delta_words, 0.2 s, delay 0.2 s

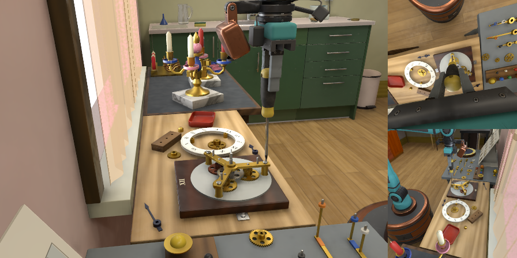R 152 176 645, 0 100 0, 11 0 -99, 31. Camera 417, -1 39 92, 100 3 0

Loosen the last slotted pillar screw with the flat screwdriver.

R left 5 tipaway 0 close 9
